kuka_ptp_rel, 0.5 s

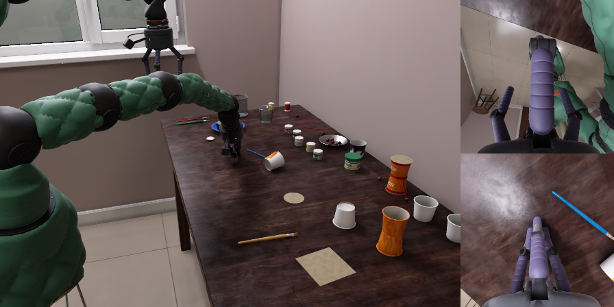R joints 7 84 -5 38 -13 38 -49, 833 -199 17, 42 13 -90, 68 -71 21, 15. L joints -31 50 -3 65 -18 78 37, 582 -92 348, 0 0 -100, 0 -100 0, 102. Torso joints 208. Camera -306 -861 624, 78 47 -42, 51 -86 -3

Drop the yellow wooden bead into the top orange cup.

R: PTP_REL {A1 -0.47, A2 -3.41, A3 0.75, A4 3.19, A5 -0.77, A6 -0.46, A7 1.57}
R: GRIP(8.8)
L: PTP_REL {A1 -0.01, A2 -0.06, A3 0.02, A4 0.07, A5 0.00, A6 -0.03, A7 0.02}
